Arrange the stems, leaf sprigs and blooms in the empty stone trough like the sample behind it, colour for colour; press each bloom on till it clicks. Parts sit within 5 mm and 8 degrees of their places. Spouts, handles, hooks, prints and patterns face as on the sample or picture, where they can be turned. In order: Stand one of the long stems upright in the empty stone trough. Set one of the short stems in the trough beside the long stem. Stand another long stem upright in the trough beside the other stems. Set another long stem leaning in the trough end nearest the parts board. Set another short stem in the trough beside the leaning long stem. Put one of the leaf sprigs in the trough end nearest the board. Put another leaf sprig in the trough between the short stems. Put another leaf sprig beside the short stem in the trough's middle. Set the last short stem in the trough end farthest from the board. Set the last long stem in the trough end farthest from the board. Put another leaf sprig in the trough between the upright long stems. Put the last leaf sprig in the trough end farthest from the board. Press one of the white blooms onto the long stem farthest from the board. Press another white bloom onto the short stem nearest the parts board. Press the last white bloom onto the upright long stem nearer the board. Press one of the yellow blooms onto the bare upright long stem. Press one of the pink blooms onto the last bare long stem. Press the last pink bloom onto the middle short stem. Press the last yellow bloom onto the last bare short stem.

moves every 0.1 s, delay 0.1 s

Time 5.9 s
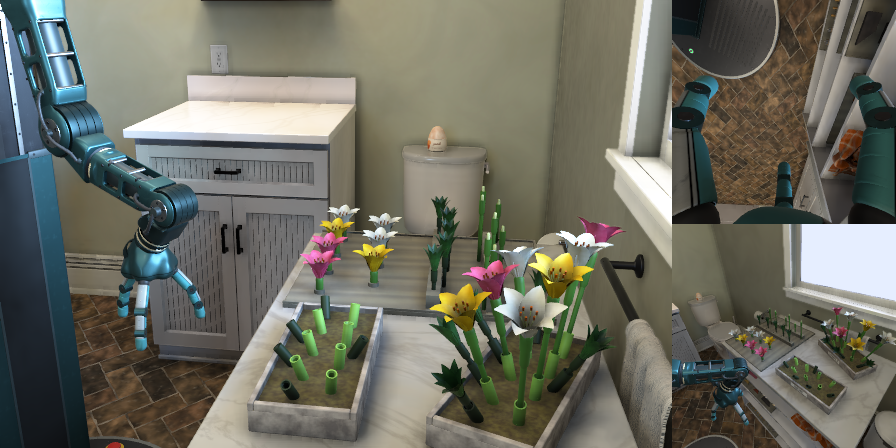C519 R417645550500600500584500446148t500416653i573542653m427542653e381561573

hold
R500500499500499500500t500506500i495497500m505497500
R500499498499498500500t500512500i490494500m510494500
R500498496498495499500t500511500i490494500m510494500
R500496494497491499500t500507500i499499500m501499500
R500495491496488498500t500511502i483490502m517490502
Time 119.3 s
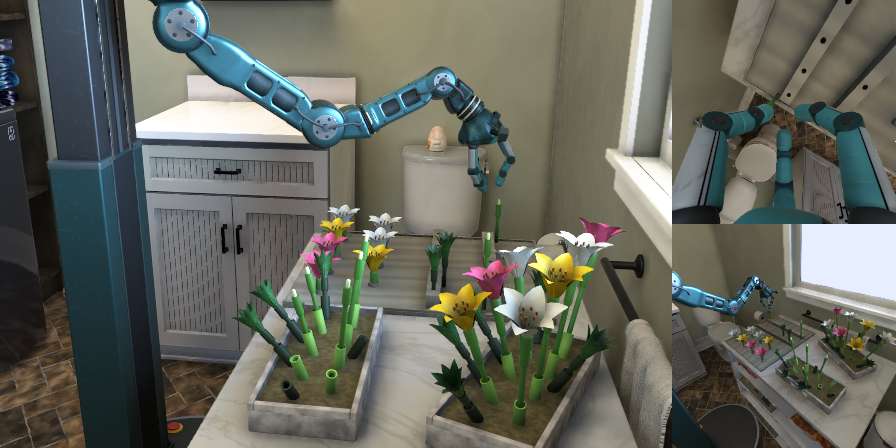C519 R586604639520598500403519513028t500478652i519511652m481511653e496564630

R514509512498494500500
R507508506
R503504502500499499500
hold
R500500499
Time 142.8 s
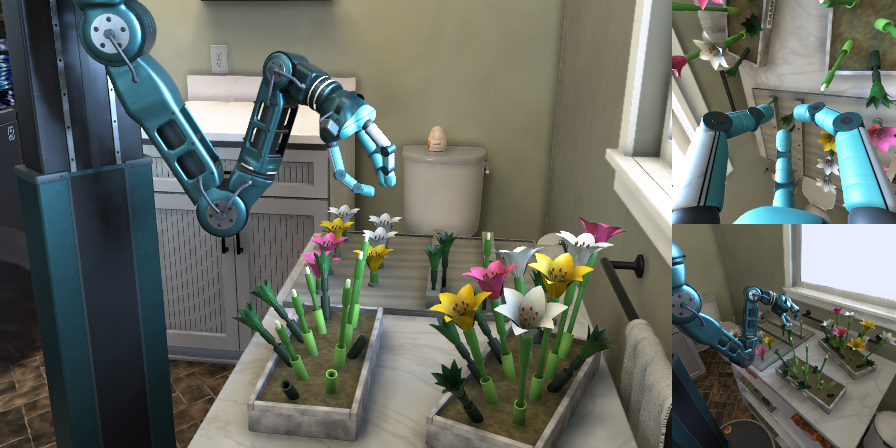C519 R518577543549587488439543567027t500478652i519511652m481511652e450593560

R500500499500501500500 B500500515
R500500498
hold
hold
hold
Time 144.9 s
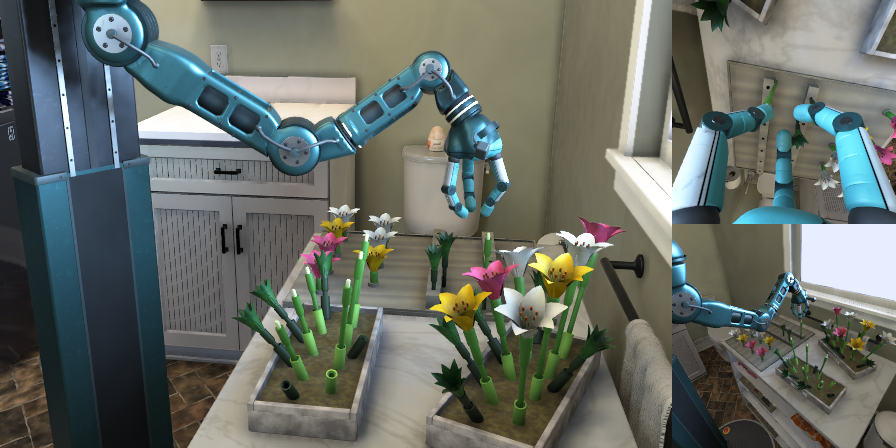C519 R563593553503600499413503549027t500478652i519511652m481511652e486560560

R512508502500498502500
R506506501
hold
hold
hold
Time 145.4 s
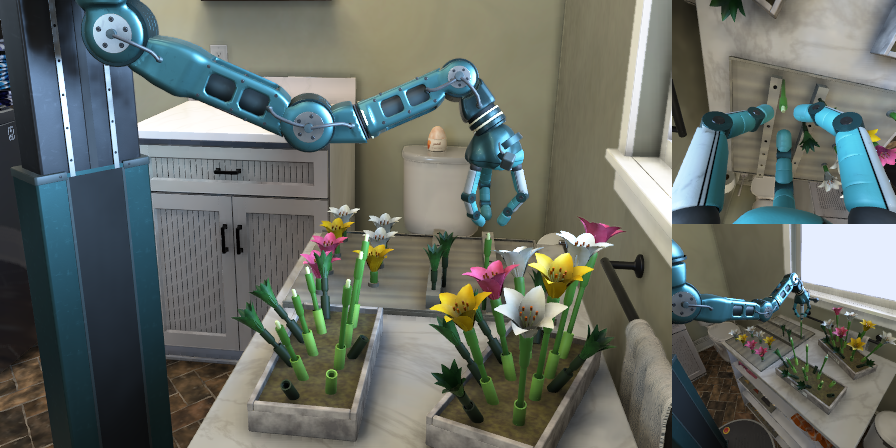C519 R567596554500600499412500547027t500478652i519511652m481511652e488556561

R500504501
R500509501
R500516501
R500521501501499500500t500502500i499499500m502499500
R500521501t500504500i497498500m504498500
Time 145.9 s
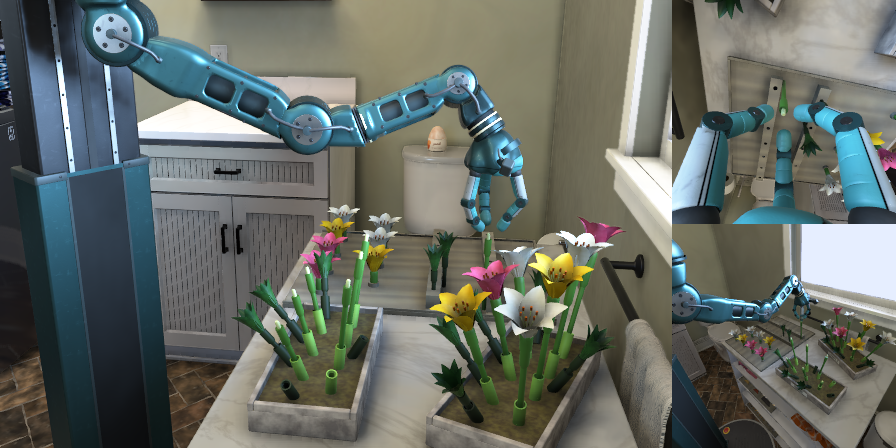C519 R567601554500600500412500547027t500478652i519511652m481511652e487558561

R500519499500500500500t500504500m504498500
R500514499t500504500i497498500m503498500
R500509500t500503499i497498499m504498498
Rt500501500i499499500m501499500
Rt500502499i497498498m504498498
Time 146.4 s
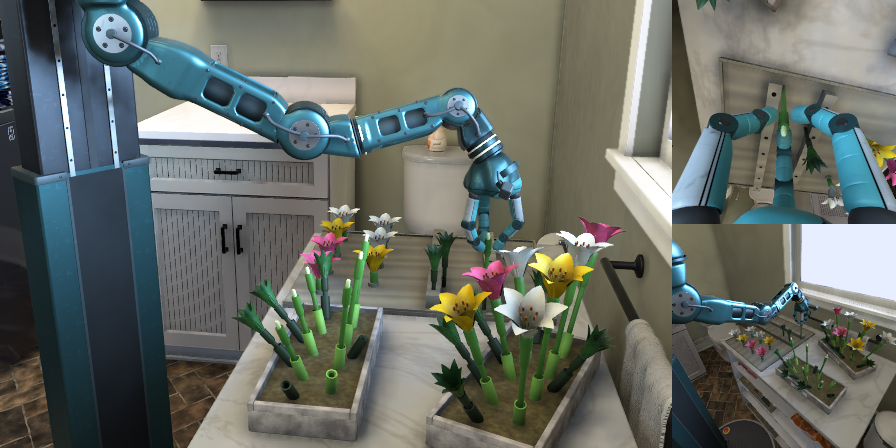C519 R568609554500600500411500546016t500484652i515508652m486508652e486559561

Rt500506497i492496496m508495496
Rt500503501i498499501m503499501
Rt500497502i503502502m497502502
Rt500502499i497498498m503498498
Rt500510495i488493493m512493493
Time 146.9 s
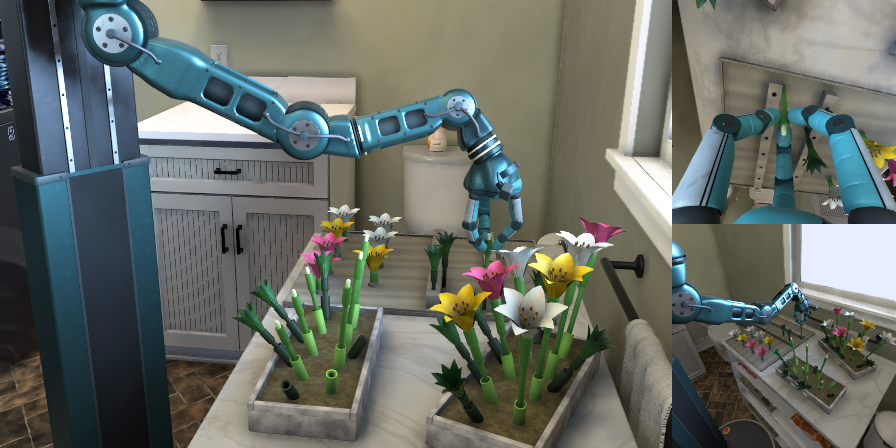C519 R568609554500600500411500546013t500485652i513508652m488507652e486559561

Rt500513494i484491492m516491491
Ri486492493m514492492
hold
hold
R500495500
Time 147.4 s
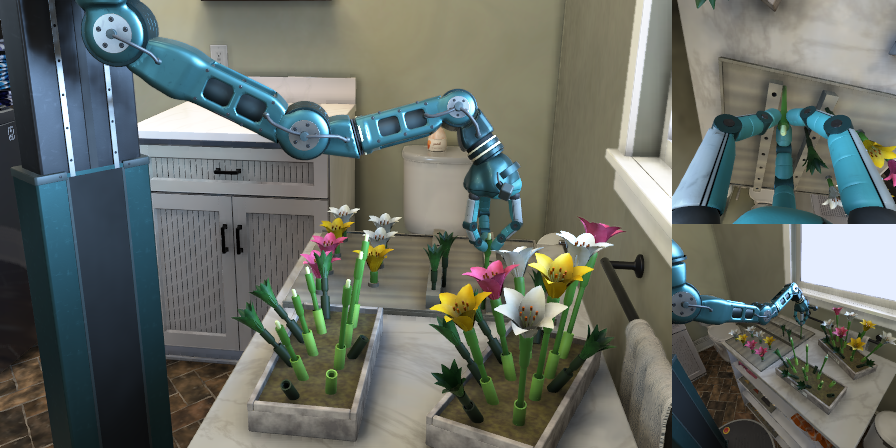C519 R568609554500600500411500546007t500487651i510506651m491505651e486559561

R500488500
R500480500
R499475499
R495475493501501501500
R490479485502503501500
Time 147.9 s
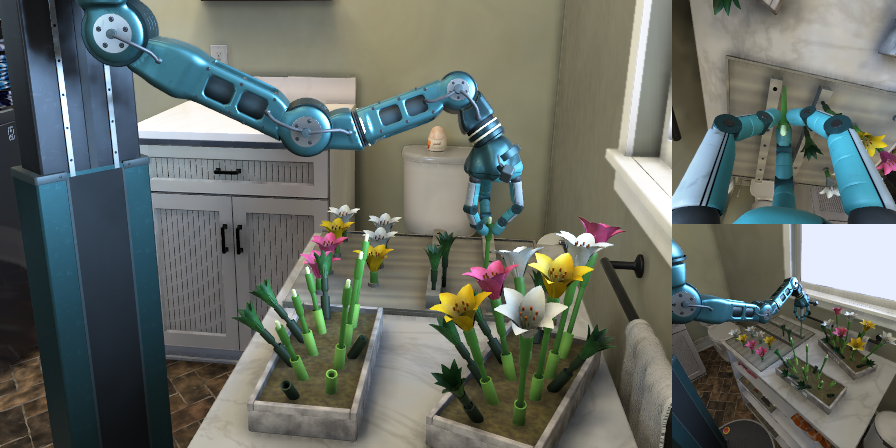C519 R567599553500600500412500547007t500488651i510506651m491505651e487557560

R483483473502506502500
R476487462503508502500
R471490456504510502500
R469493454505511503500
R469495453505511503500
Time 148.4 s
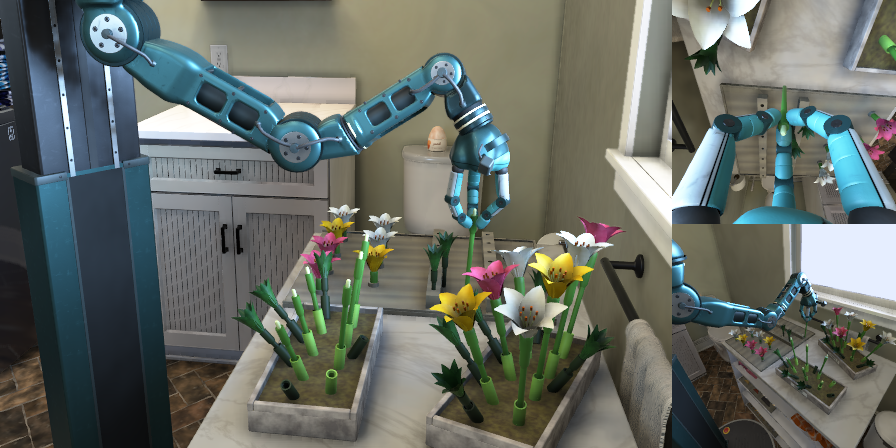C519 R554592534497600507420494560007t500488651i510506651m491505651e483563548

R469496453504510503500
R468496453504510504500
R468496453505511504500
R469495453505511503500
R469495453504511503500
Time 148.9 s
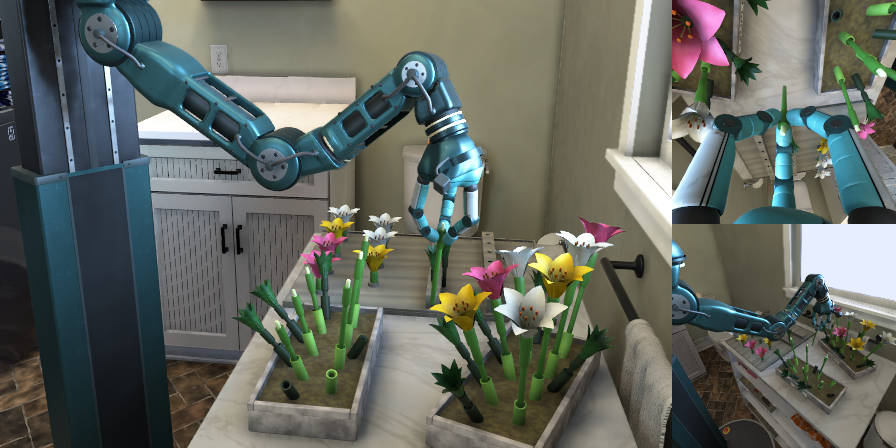C519 R537590509495598517434484573007t500488651i510506651m491505651e477566532

R469494453504511503500
R469494453504511503500
R469494453505511503500
R469494453504511503500
R469494453504511503500
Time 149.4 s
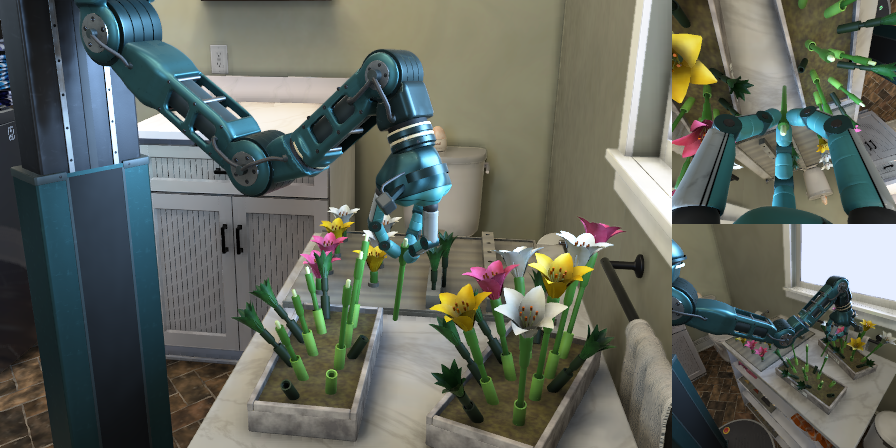C519 R521586483494596526451474584007t500488651i510506651m491505651e471562516

R469496454504510503500
R471497457504510502500
R473498462503509502500
R478501469502507502500
R483503477502505501500
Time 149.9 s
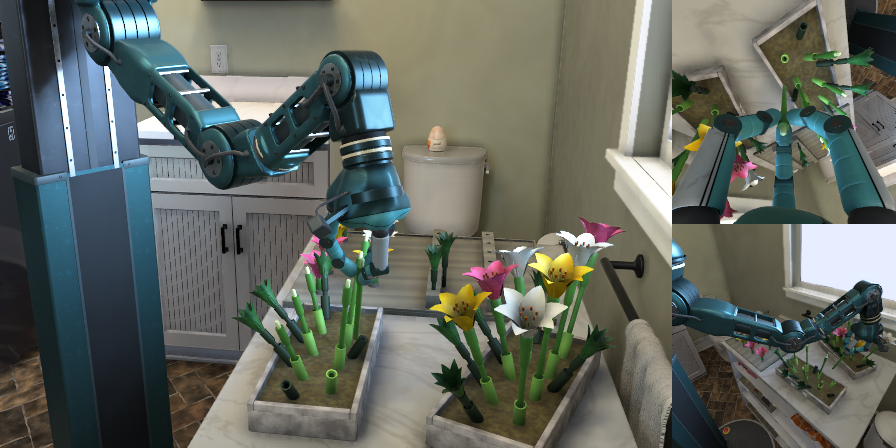C519 R506585462495594534467466588007t500488651i510506651m491505651e463555502

R489505486501503501500
R494505493500502501500
hold
hold
R500500500
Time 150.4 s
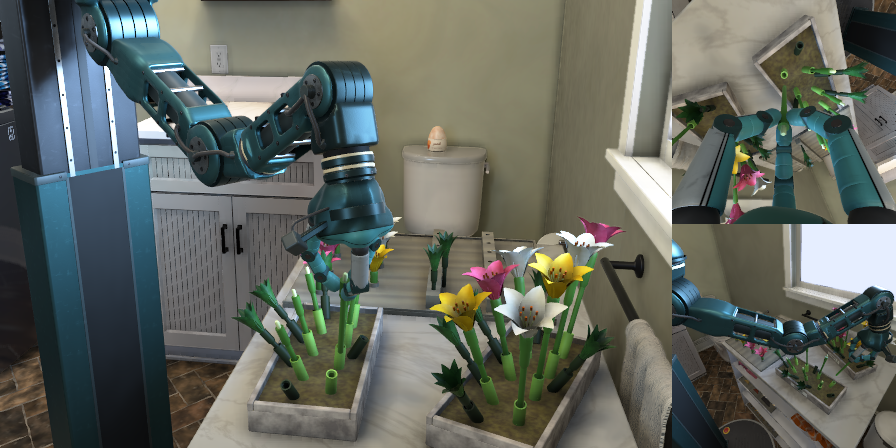C519 R503587458495594535471465589007t500488651i510506651m491505651e461554499

Ri486492491m513492492
hold
R498503500
R496508500499500500500
R493514501498500500500
R493518502
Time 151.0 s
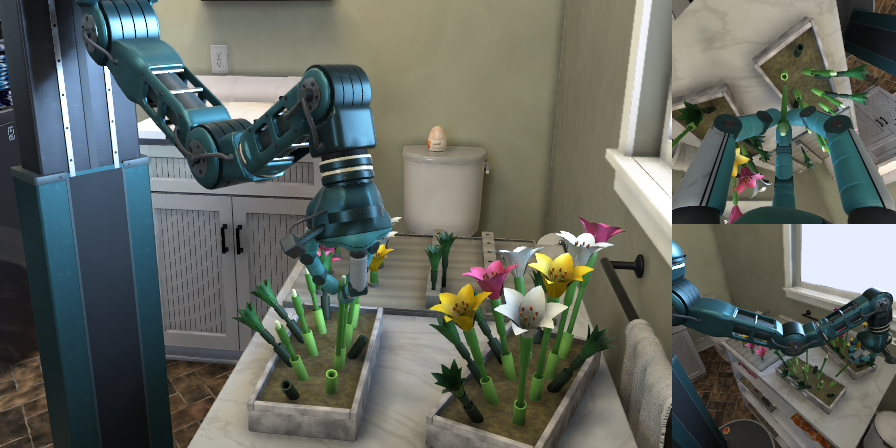C519 R502590458495594534471466589007t500488651i510506651m491505651e460558501

R495518503
R498515504
R499513505
R500511505
R500511505
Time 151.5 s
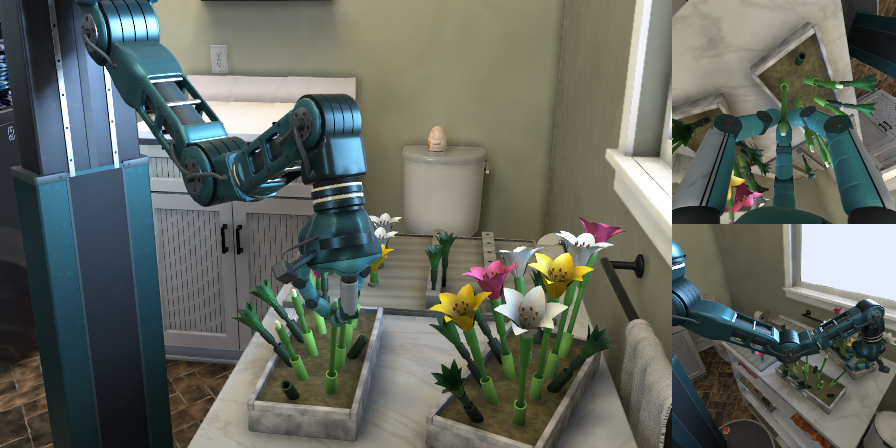C519 R500598460495594533471467590007t500488651i510506651m491505651e458564503

R500511504
R499511504
R499509503
R500505502
hold
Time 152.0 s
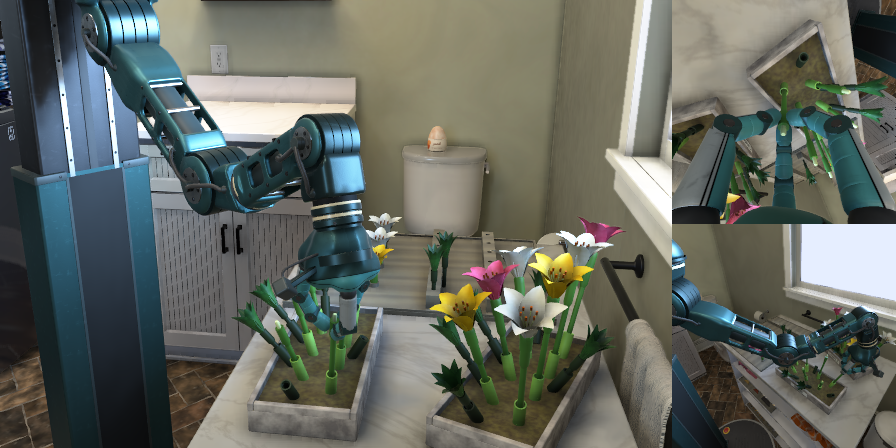C519 R499603462495594533471467590007t500488651i510506651m491505651e457567505

hold
R500501501t500506497i493496496m506496496
R500501500t500501500i499500500m501500500
Rt500499500i501500500m499500500
Rt500498500i501501500m499501500
Rt500498500i501501500m498501500
R500500500t500497500i502501500m498501500
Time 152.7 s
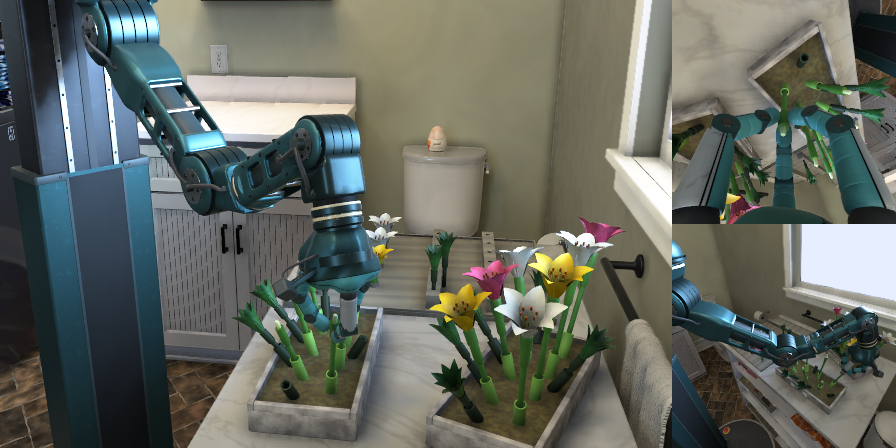C519 R499603462495594533471467590012t500485652i512507651m489506651e457567505

R500499500t500492500i508504500m492505500
Rt500492500i507504501m492505501
Ri506503501m493504501
Ri503502501
R500498499
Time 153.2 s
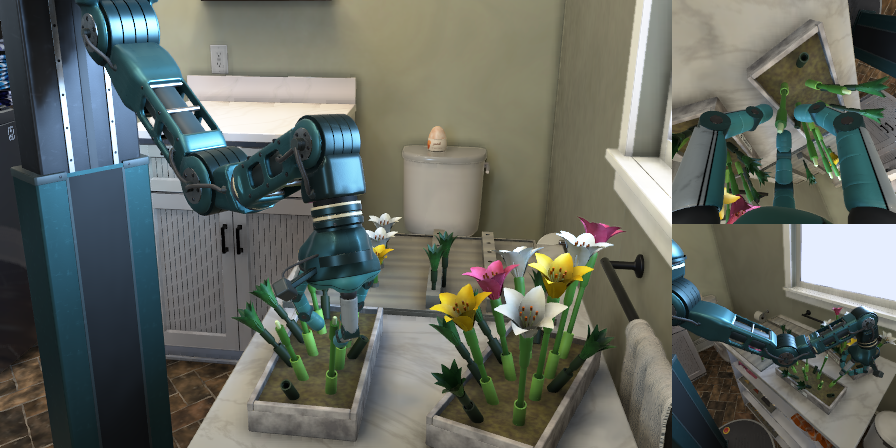C519 R499603462495594533471467590030t500476652i520511652m480511652e457567505

R500494497
R501486492
R501478488
R502475487t500494500i506503500m494503500
R502477489499500500500t500488500i511506500m489506500
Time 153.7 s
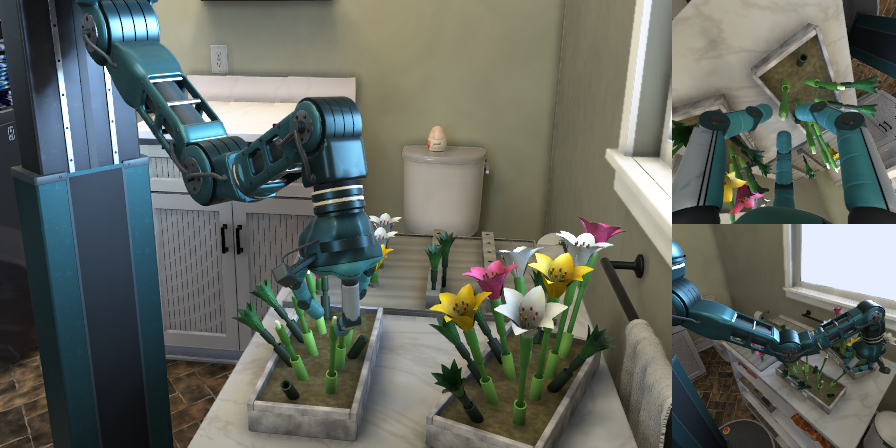C519 R500595457495594533471467590034t500475652i522513652m479512652e459560501

R506480497
R511484509499499500500
R517489523498498500500
R522494535496498499500
R525498543496498499500
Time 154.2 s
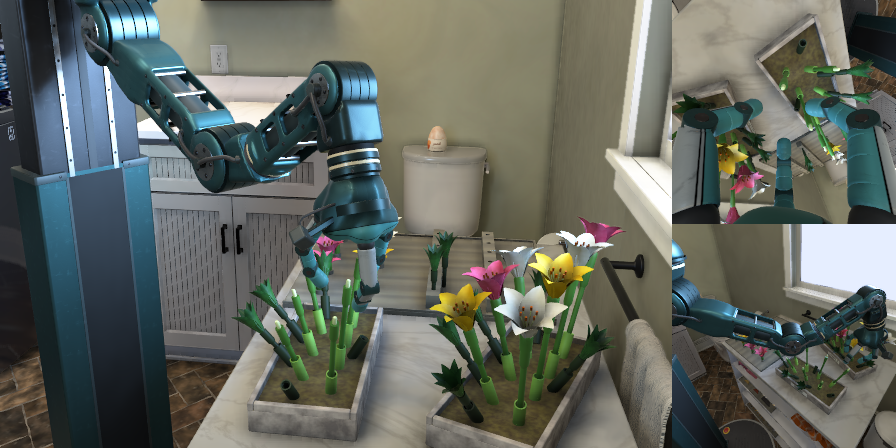C519 R507587464495595529469471590055t500464652i531518652m469518652e464559505

R526501547496498499500
R525503548496498499500
R524505549496498499500
R523507549496498499500
R523507549496498499500
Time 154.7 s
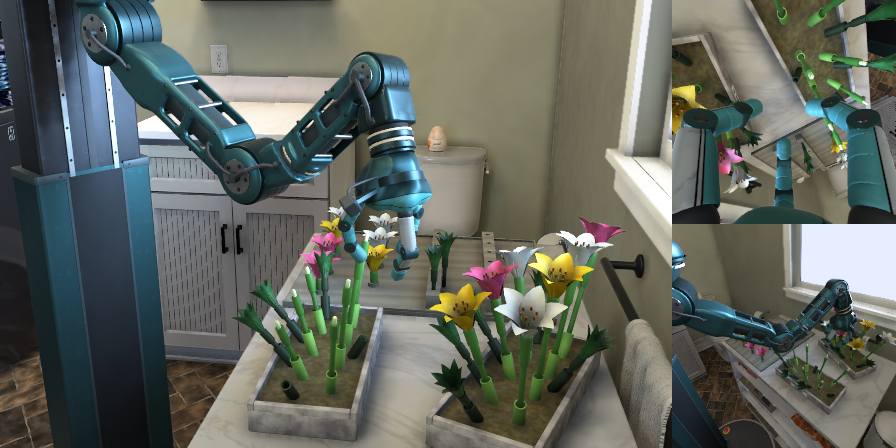C519 R520589490497598521465479591055t500464652i531518652m469518652e470568522

R522508550497497500500
R521508550497497500500
R520508550496498499500
R520508550496498499500
R519508551496498499500
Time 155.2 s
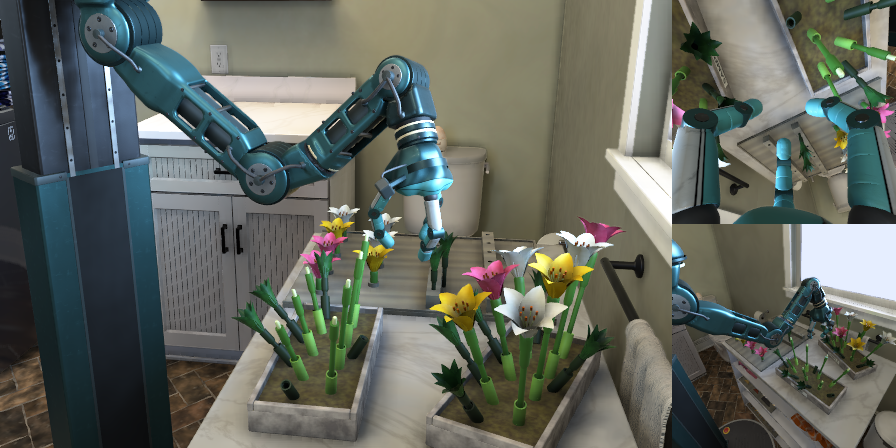C519 R531594517497599514460486591055t500464652i531518652m469518652e474572540

R518508551496498499500
R518508551497498499500
R518508552497498499500
R517507552497499499500
R517507551497499499500
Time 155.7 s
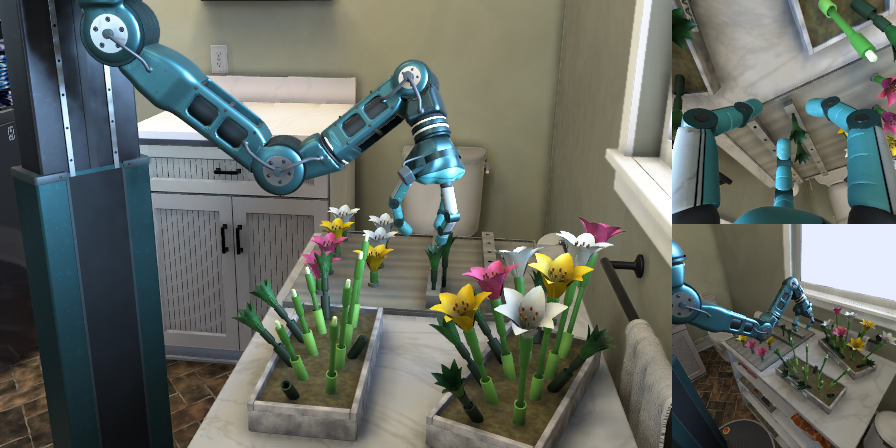C519 R541598545498600507457493590055t500464652i531518652m469518652e477572557

R518507551497498499500
R517508551497498499500
R516508549498499499500
R515509544498499499500
R513509537498499499500
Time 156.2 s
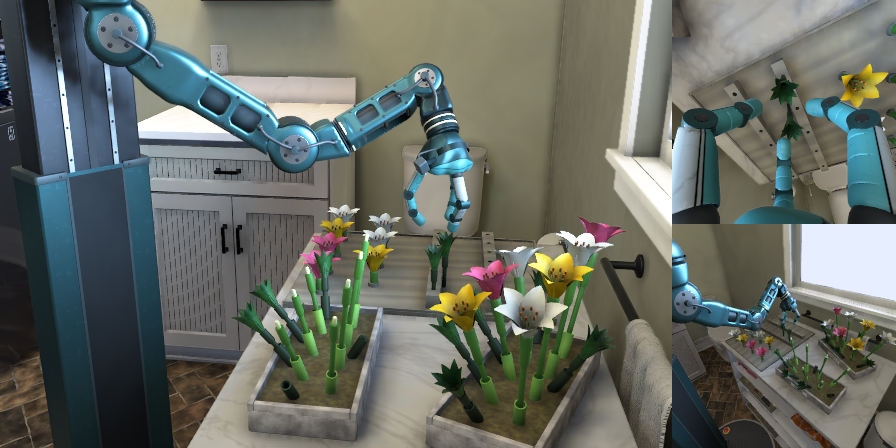C519 R550602571499600501455498589055t500464652i531518652m469518652e481566573

R510509529499499499500
R507508519
R504507511
R501505504500500500500
hold
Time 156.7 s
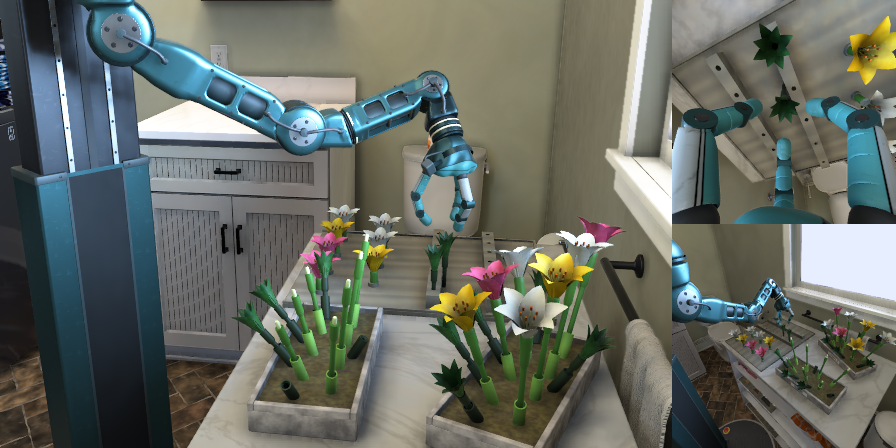C519 R553606580500600500454500589055t500464652i531518652m469518652e482561578

R500500500
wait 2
R500504500
R500510500
R500518501
R500524501t500502500i498499500m502499500
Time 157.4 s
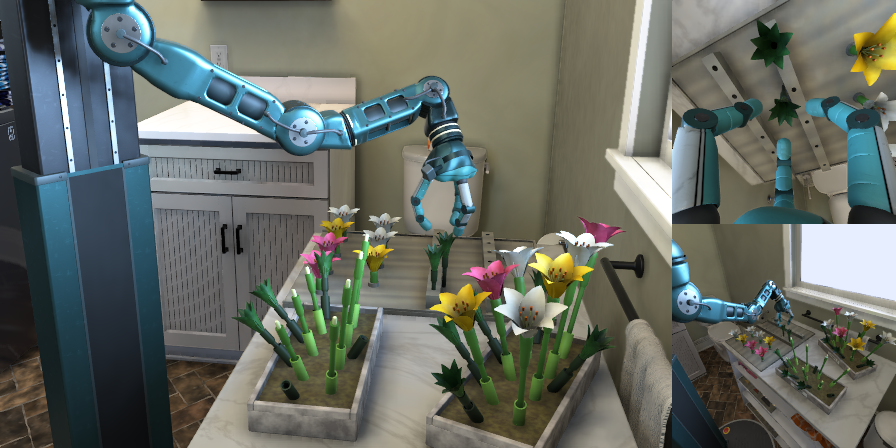C519 R553611581500600500454500589055t500464652i531518652m469518652e482562578

R500528500t500507500i493496500m507496500
R500529500t500511500i490494500m510494500
R500527500t500511500i490494500m510494500
R500523500t500511500i490494500m510494500
R500515500t500501500i498499499m502499499
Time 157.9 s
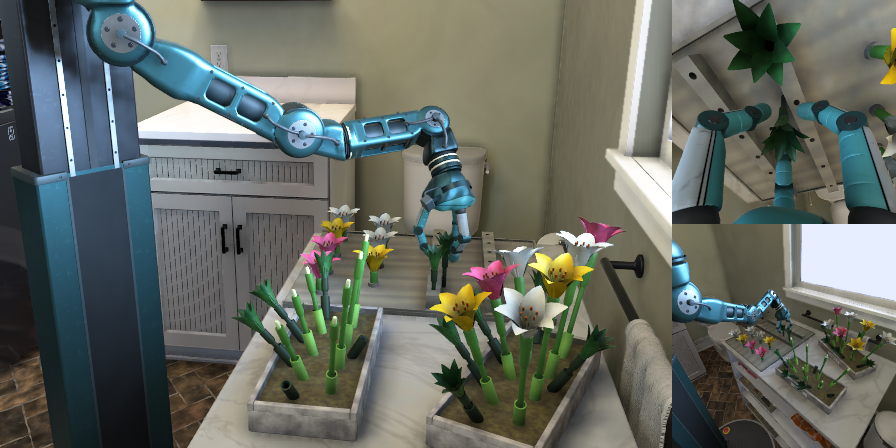C519 R553625581499600500454500589028t500478652i520511653m481511652e482562578

R500509500t500505498i492496497m507496497
R500504500t500503500i496498500m503498500
Rt500503501i498499501m502499501
Rt500502501i499500501m501499501
Rt500504501i497498501m503498501
Rt500504500
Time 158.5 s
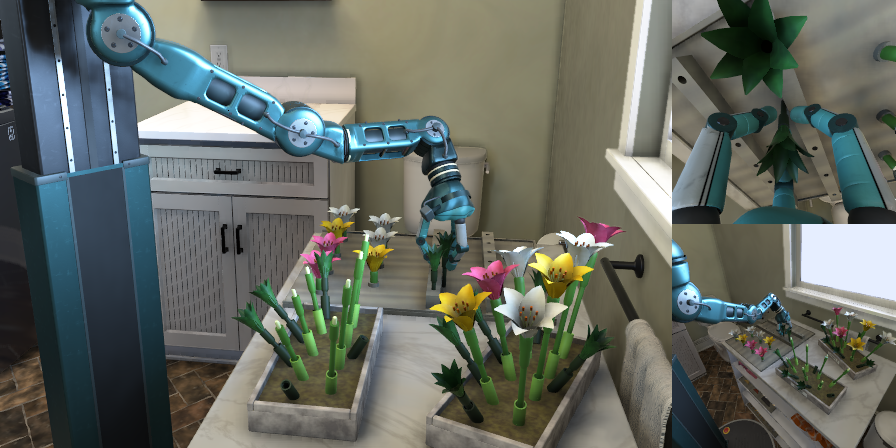C519 R553628581500600500454500589018t500483652i515508652m485509652e482562578

Rt500505500i496498500m504498500
Rt500505500i495497500m505497500
Rt500505500i495497500m505497500
Rt500503498i494497497m505497497
Rt500508495i488493492m511494492
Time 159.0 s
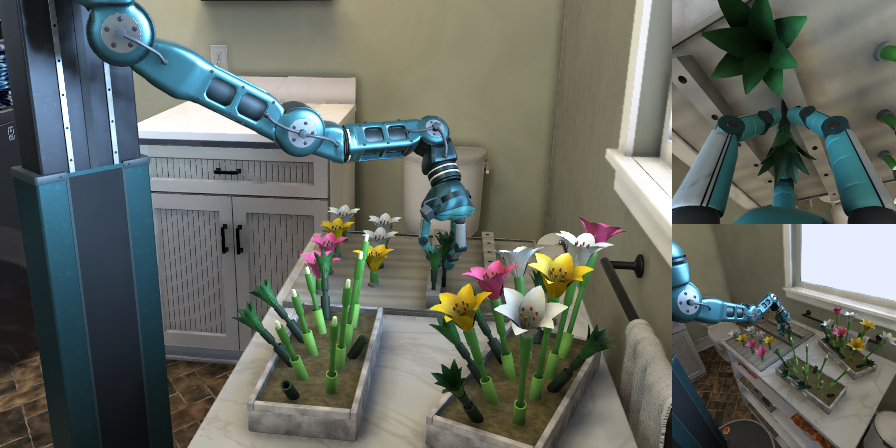C519 R553627581500600500454500589009t500488654i511506654m489507654e482562578

Rt500513492i483490488m517490488
Ri484491489m516491490
hold
Rt500511494
hold
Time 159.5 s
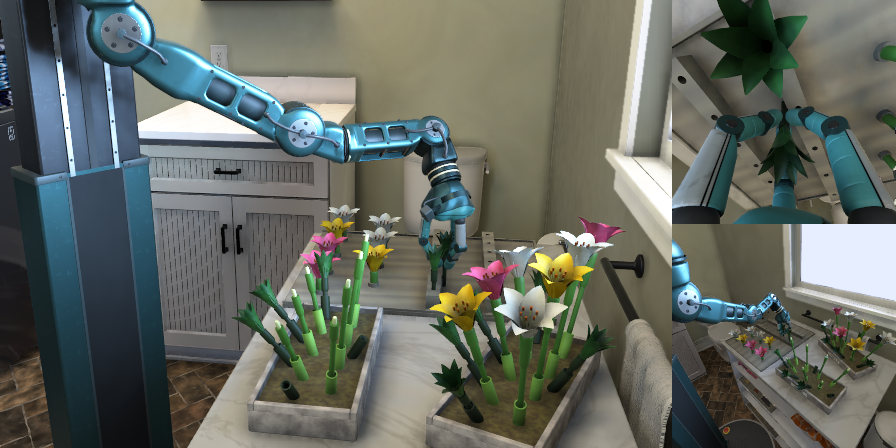C519 R553628581500600500454500589006t500489652i510505652m490506652e482562578

hold
R500495500
R500489500
R500481500
R500475499
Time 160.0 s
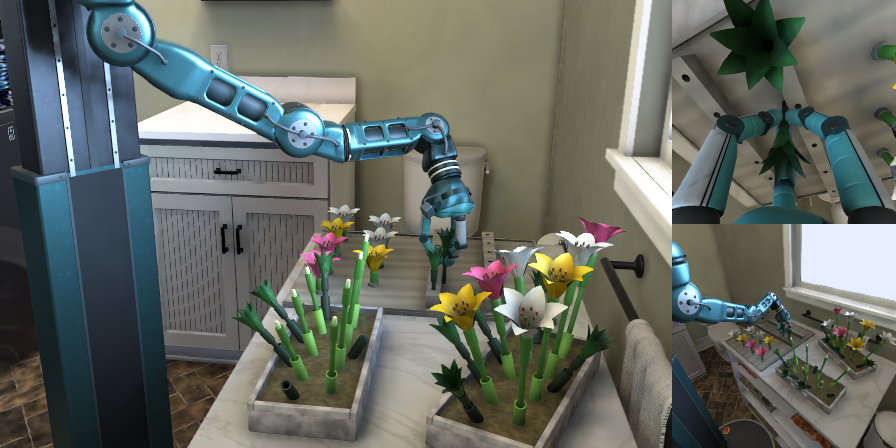C519 R553624581500600500454500589006t500489652i509505652m490506652e482563578

R503473493
R507475485500500501500
R511475473500501503500
R513477462500501505500
R510480454501501506500
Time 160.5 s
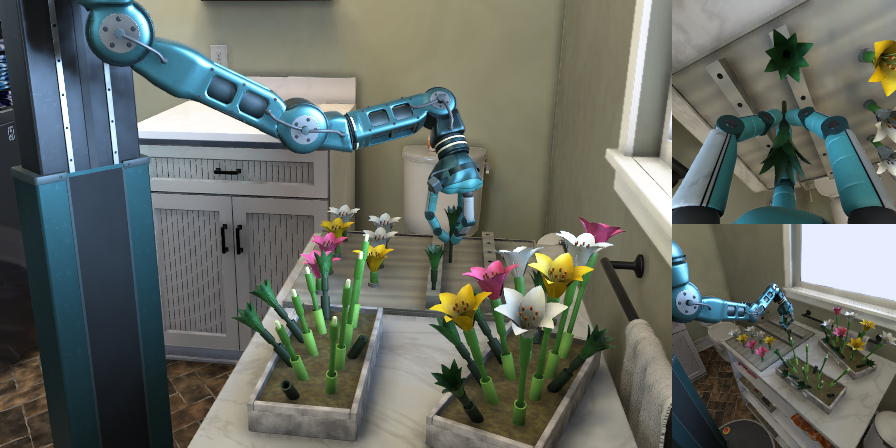C519 R556611573497600500455499589006t500489652i509505652m490506652e487556573

R503483450501502506500
R493487449501502507500
R484491451501501507500
R476496453501501508500
R471499456501502509500
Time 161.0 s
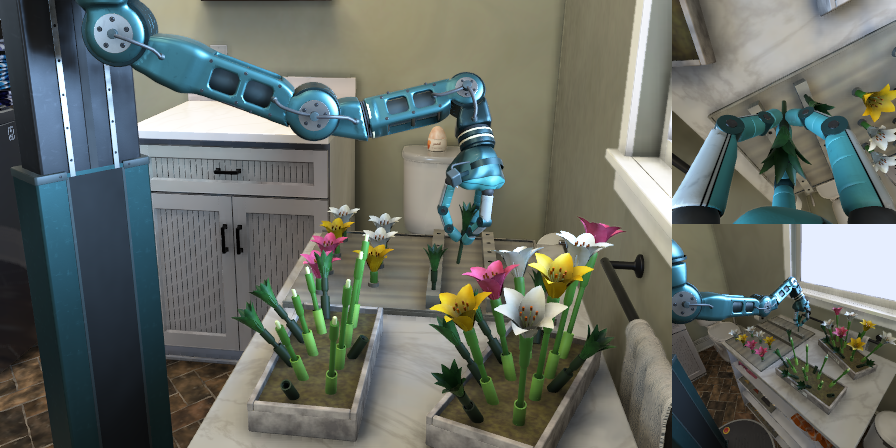C519 R553604546485599502458491590006t500489652i509505652m490506652e489554558

R468500458501502509500
R466501459501501509500
R466502459501501509500
R467503458501501509500
R469503456501501510500
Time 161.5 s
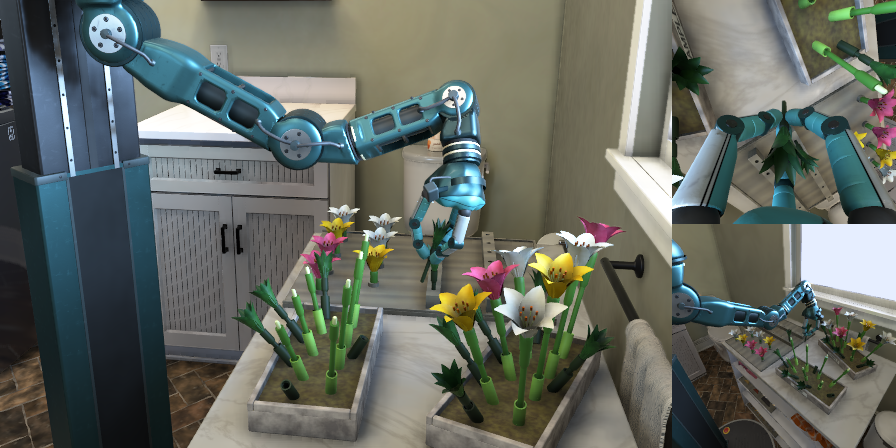C519 R536604524469595505462483591006t500489652i509505652m490506652e483563546

R472504456501501510500
R477505458501501509500
R482505461501501508500
R488505468500501506500i486491491m514491491
R491506476500501505500m514490491
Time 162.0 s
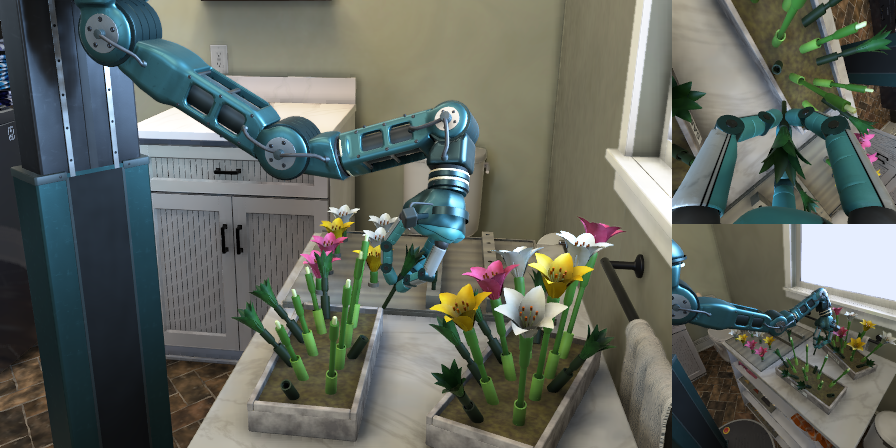C519 R523606501454588508468475591006t500489652i509505652m490506652e482559533

R494507485m514490491
R497506493500500501500i486491491m514490491
Ri486491491m514490491
Ri486491491m514490491
R500500500i486491491m514490491
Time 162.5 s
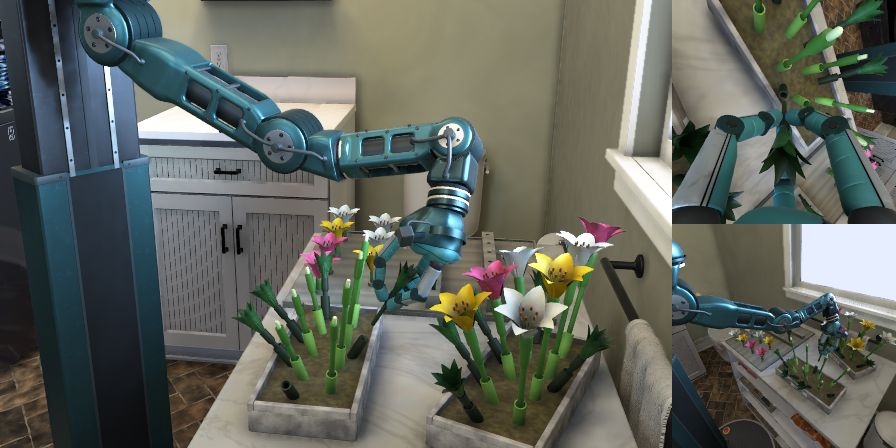C519 R520609496451587509469473591006t500489652i509505652m490506652e482557531

Ri486491491m514490491
R499501500i486491491m514490491
R497504500i486491491m514490491
R495509501500500499500i486491491m514490491
R493513501i486491491m514490491
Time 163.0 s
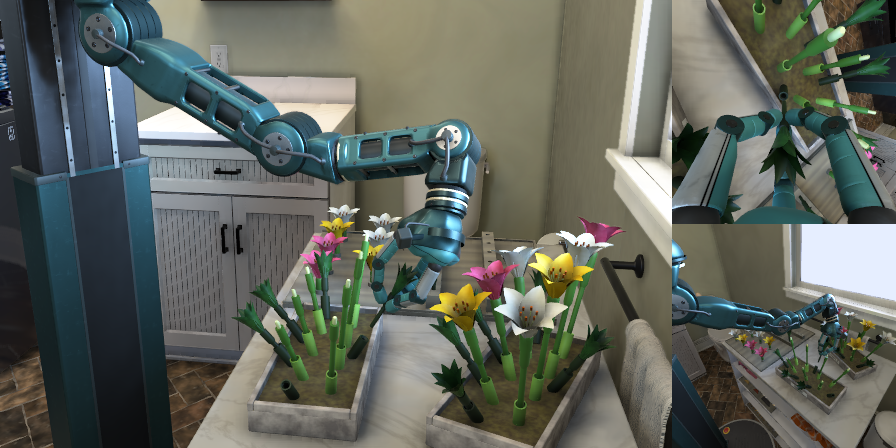C519 R519611496451587509469473591006t500489652i509505652m490506652e481560531

R491515501i486491491m514490491
R491514501i486491491m514490491
R492513501i486491491m514490491
R493512501t500512494i486491491m514490491
R494511502i486491491m514490491
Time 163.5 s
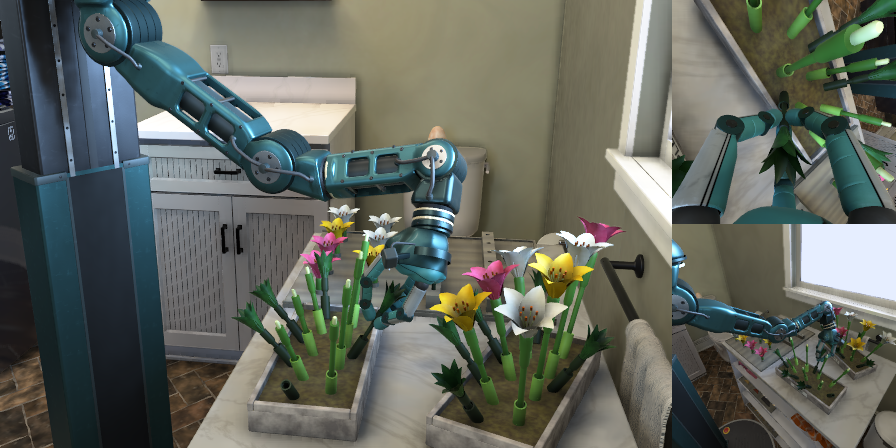C519 R515618496452587509469474591006t500489652i509505652m490506652e476567532

R494510502i486491491m514490491
R495509501i486491491m514490491
R497506500i486491491m514490490
Ri487491491m514490490
Ri487491491m513490491
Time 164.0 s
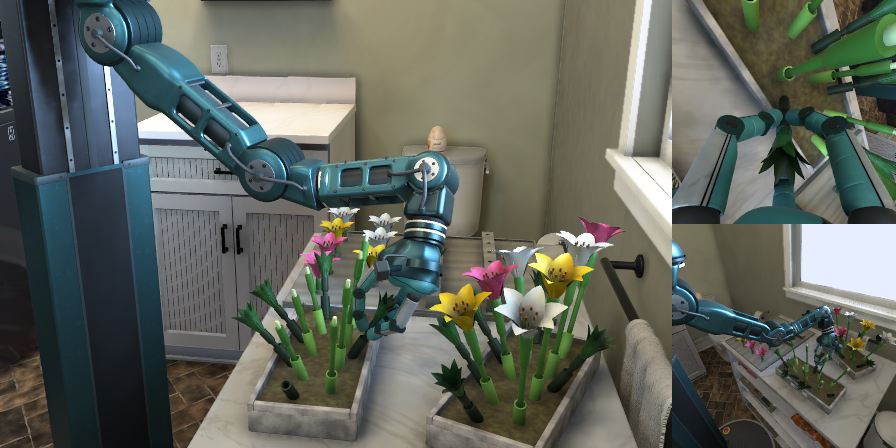C519 R513622497452587509469474591007t500488652i510506652m490506652e474569533

Ri486491491m513490491
Rt500509496i490493494m510492494
Rt500503498i496498498m504497498
R500500500t500499500i501500500m499500500
Rt500499500
R500500500t500498500i501501500m499501500
Rt500498500i502501500m498501500
R500499500t500494500i505503500m495503500
Rt500489500i510506500m490506500
Rt500485500i514508500m486508500
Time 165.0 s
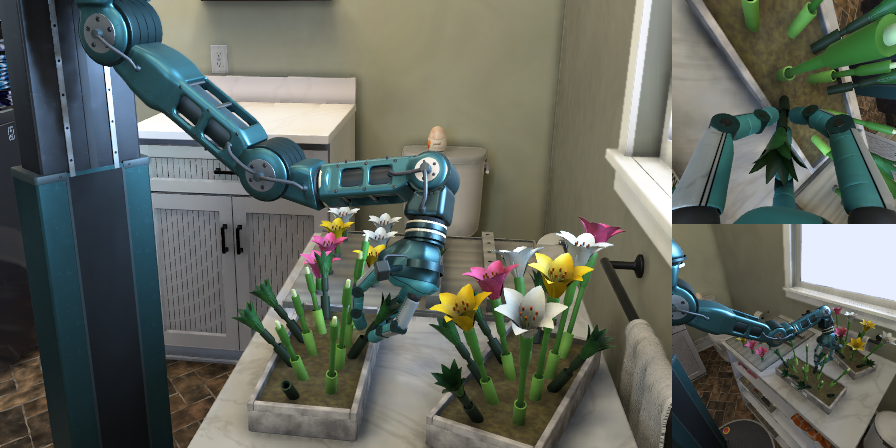C519 R513621497451587509469474591021t500481652i516509652m484509652e475569533

Rt500483500i515509500m485509500
hold
hold
R502496500
R506490499
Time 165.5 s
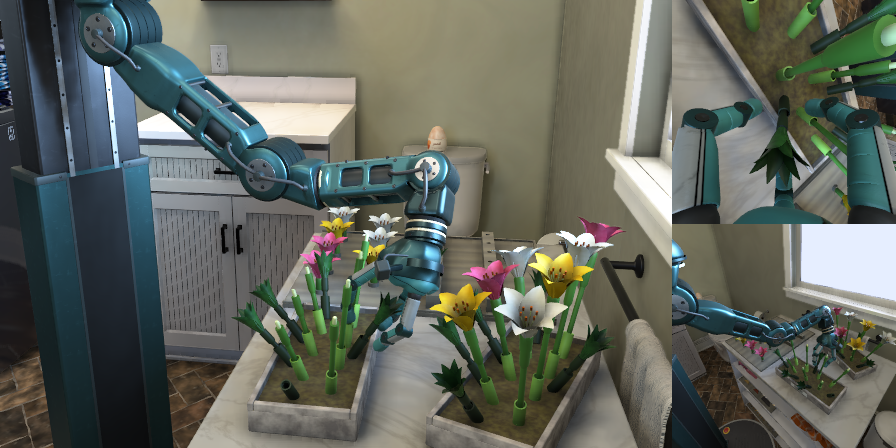C519 R514621497452587509469474591055t500464652i531518652m469518652e475569533

R511482498
R516476497
R518473497
R517473497
R515476499500500499500
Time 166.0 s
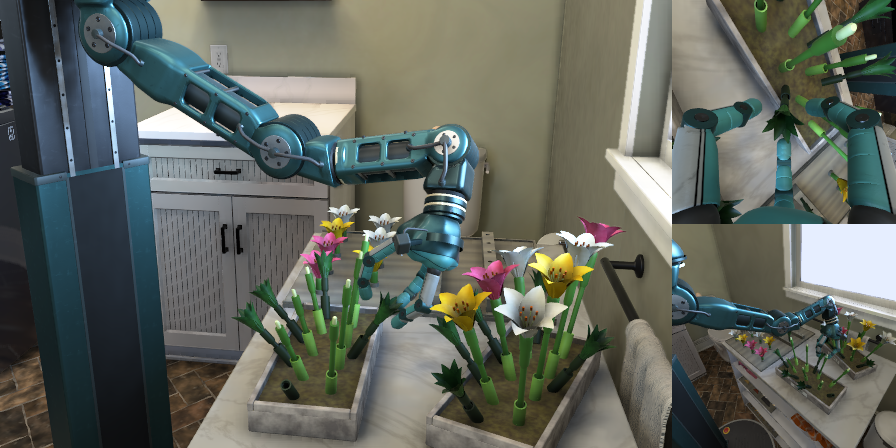C519 R521609495451587509469474591056t500464652i531518652m469518652e482557531

R512480503500501498500
R508483515499501496500
R505485528498502493500
R505490542497502490500
R508494551496503488500
